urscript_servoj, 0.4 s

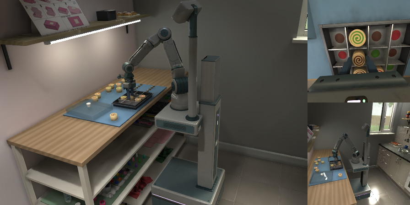R joints -133 -32 -108 126 -41 51 48, 434 82 62, 0 1 -100, 5 -100 -1, 42. Torso joints 487. Base. Camera -559 1552 781, 44 -80 -40, -89 -46 -6
servoj([-2.3282, -0.5652, -1.8788, 2.1958, -0.7076, 0.8900, 0.8418])
rq_move(158)
set_torso([0.487])
set_base([0.000, 0.000, 0.0000])

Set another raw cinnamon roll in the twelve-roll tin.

servoj([-2.3425, -0.5750, -1.8986, 2.2027, -0.7263, 0.8743, 0.8542])
rq_move(135)
set_base([0.000, 0.000, 0.0003])
